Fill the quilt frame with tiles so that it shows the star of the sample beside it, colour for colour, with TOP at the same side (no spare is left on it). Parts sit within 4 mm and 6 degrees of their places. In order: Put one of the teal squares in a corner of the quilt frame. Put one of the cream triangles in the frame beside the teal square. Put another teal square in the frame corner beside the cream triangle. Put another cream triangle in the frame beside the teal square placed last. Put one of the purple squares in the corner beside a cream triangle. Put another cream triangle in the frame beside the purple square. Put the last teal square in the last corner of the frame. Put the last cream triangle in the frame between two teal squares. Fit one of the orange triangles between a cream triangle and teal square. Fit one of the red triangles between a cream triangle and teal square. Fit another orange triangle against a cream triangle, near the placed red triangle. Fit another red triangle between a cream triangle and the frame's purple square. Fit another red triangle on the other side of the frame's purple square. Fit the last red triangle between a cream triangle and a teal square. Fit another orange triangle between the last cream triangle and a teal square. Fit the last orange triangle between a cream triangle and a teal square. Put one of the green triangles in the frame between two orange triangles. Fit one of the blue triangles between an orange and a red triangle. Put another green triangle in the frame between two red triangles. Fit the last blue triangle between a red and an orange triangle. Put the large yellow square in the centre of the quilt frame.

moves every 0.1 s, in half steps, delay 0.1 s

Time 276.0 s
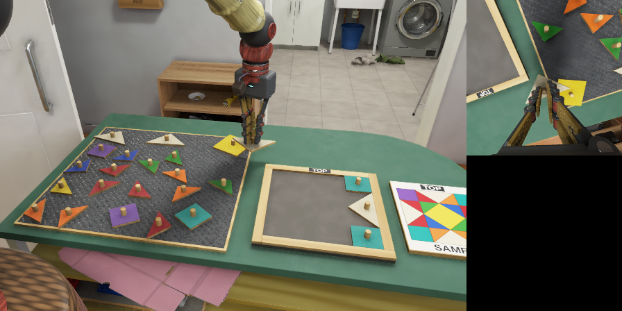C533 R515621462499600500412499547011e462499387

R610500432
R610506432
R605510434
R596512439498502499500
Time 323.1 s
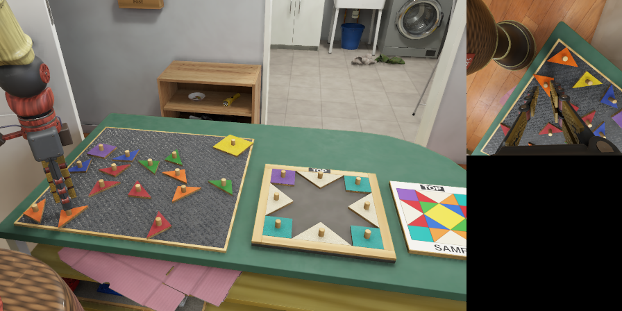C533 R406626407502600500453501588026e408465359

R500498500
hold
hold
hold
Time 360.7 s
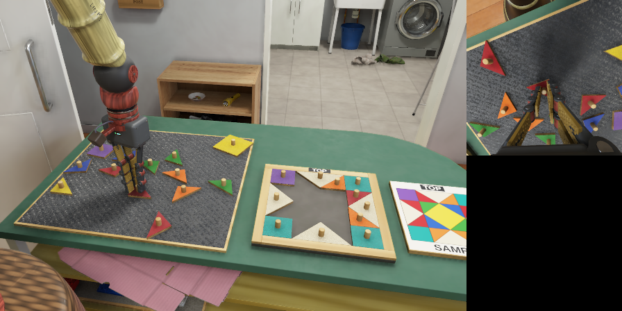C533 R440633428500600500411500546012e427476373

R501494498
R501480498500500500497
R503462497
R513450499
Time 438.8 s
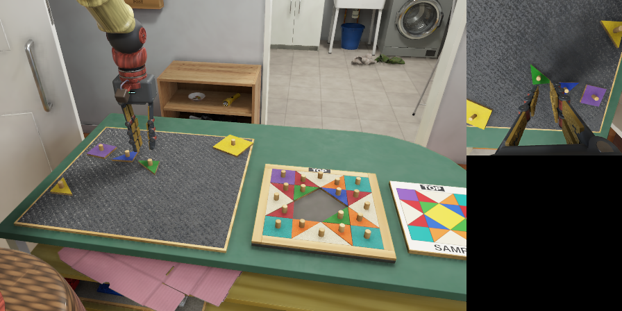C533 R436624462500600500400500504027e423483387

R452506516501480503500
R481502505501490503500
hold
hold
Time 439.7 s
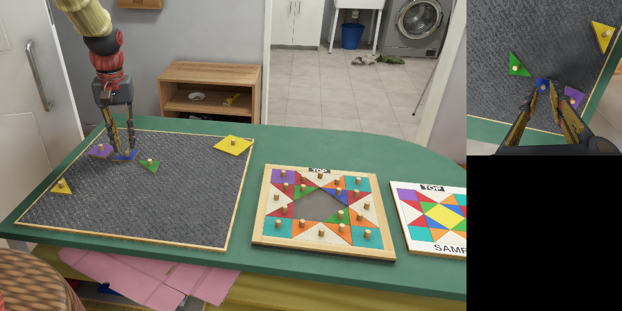C533 R424627466500600500401500487027e417486389

hold
hold
R503510497
R503524497
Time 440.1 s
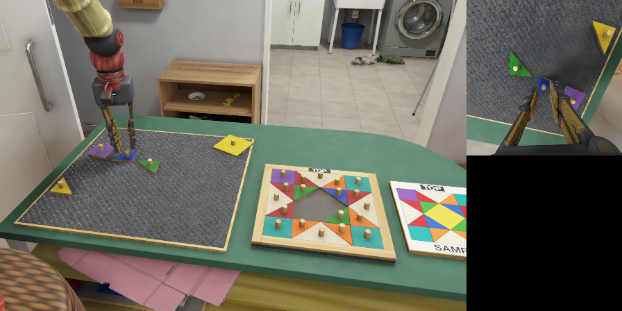C533 R424627466500600500401500487027e418486389

R503528497
R503520499500500500500
R502510496
hold
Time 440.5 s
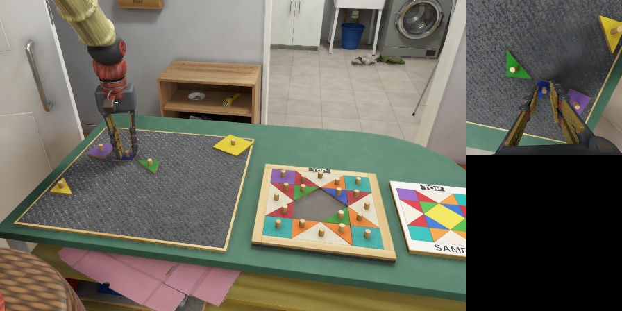C533 R425633466500600500401500487027e418489392

hold
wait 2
R501496498500500500482
hold
hold
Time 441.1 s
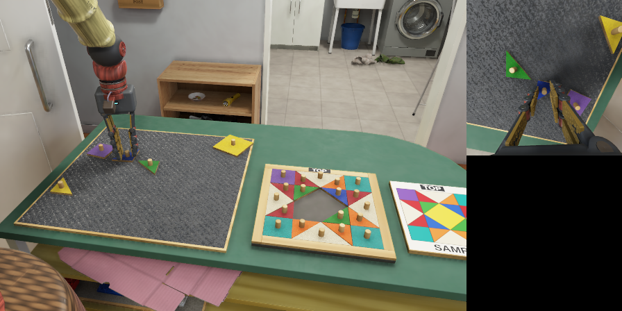C533 R425633466500600500401500487027e418490392

hold
hold
hold
hold
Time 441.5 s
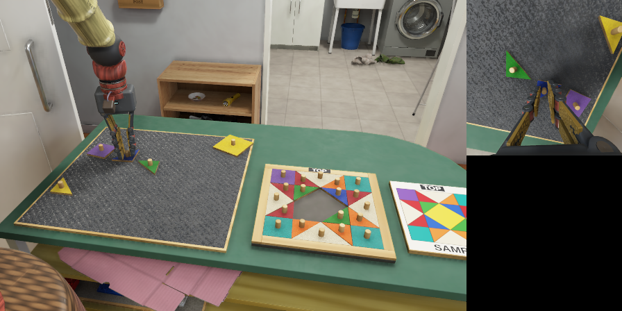C533 R425633466500600500401500487013e418489392

hold
hold
R503498497500500500497
R503488497
R501472498
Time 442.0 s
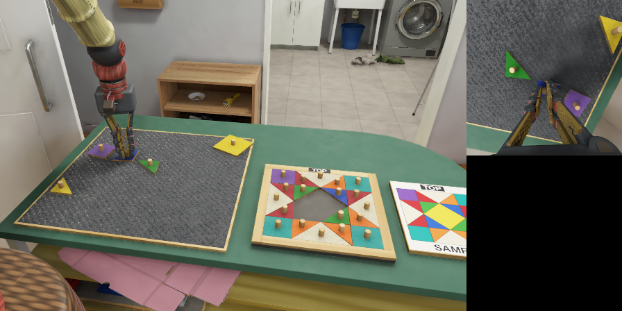C533 R425633466500600500401500487011e418489392

R506456496500502500500
R518448488500508500500
R543452477500516500500
R570462463500528500500
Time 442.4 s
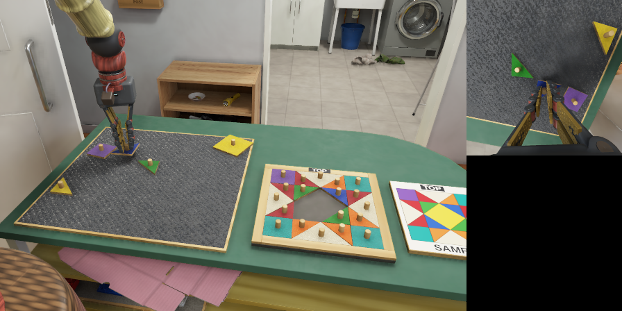C533 R426626465500600500401500489011e418485389

R596478450500538500500
R610488441500544500500
R616496437500548500500
R619498436500550500500
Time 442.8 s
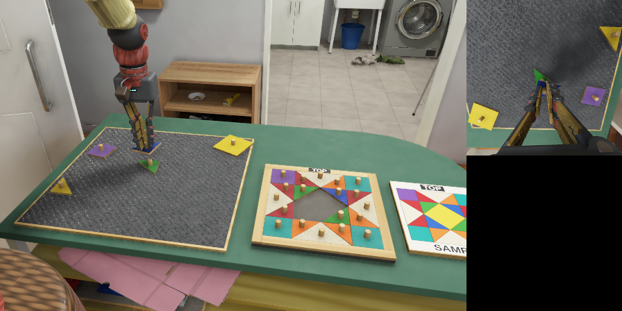C533 R444621456500600500401500514011e427479382

R619498436498548499500
R619496436498548499500
R619496436498548499500
R617498435499548497500
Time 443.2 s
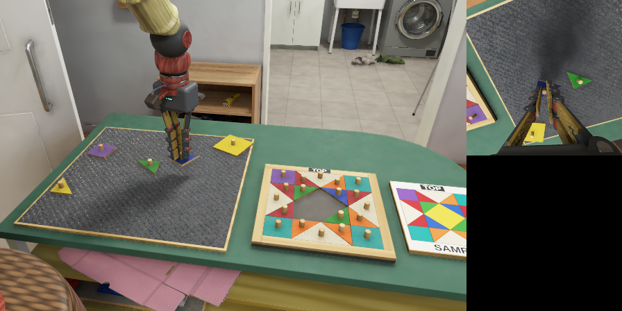C533 R469621443499600500412499548011e440477375

R618498438499548497500
R616498437499548497500
R618498438499550497500
R618498438499550497500
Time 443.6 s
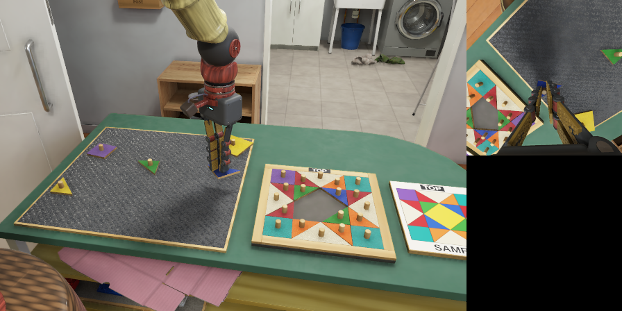C533 R494621430499600500435499576011e453478368

R618502438499548497500
R616508437498548499500
R611512439499546497500
R602512446499542497500
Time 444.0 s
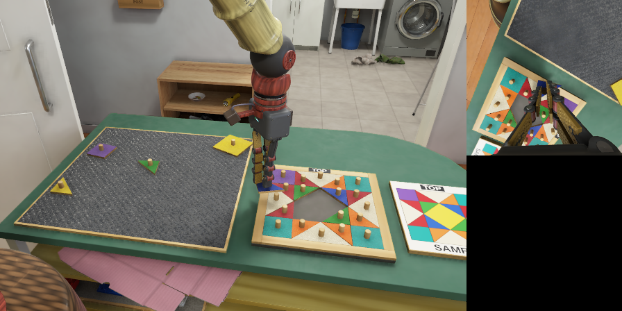C533 R520622417499600500465499594011e466482362

R577508457499532497500
R546504474499520497500
R518502488499510497500
R503498497
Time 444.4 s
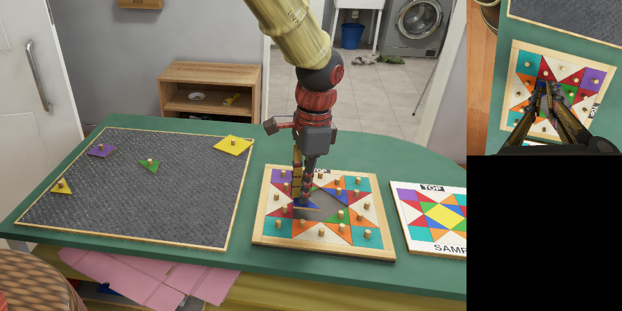C533 R537625408499600500489500599011e475486359

hold
hold
hold
hold
R494496499
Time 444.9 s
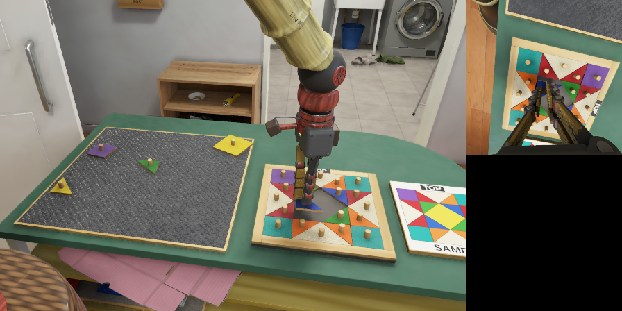C533 R538625407500600500491500600011e476487359

R494496499
hold
hold
R496510498
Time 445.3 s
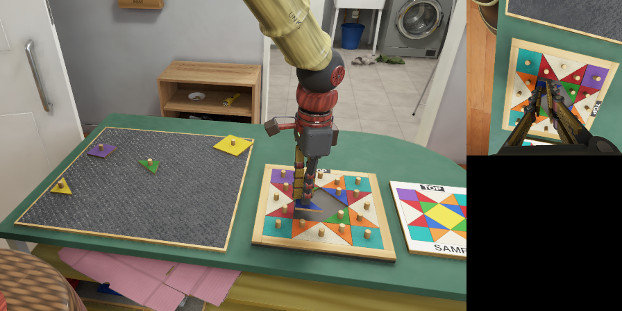C533 R537625407500600500490500600011e475486359

R496522498
R494528498
R498520499
R497514497
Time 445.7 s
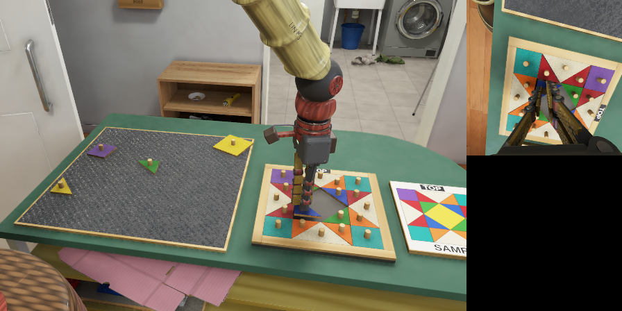C533 R537630407500600499490501600011e477489360

R495508496
R493502495
R493498495
R495498496
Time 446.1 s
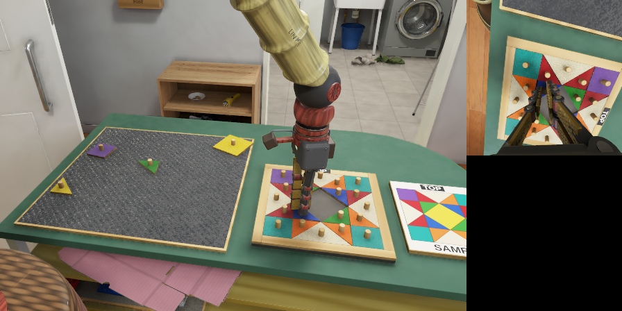C533 R536632407500600500490500600011e477490360

hold
R496498498
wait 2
R498498499500498500515
hold
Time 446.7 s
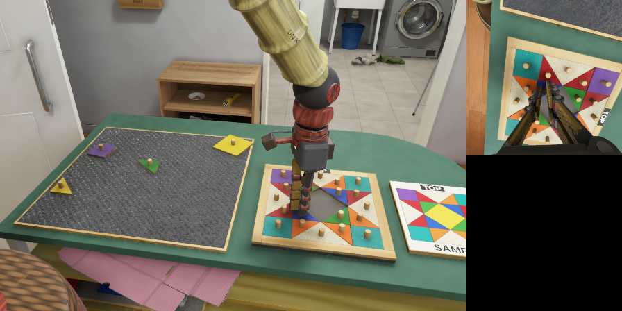C533 R536632407500600500490500600011e477490360

R498498499500500500500
hold
hold
Re506498507
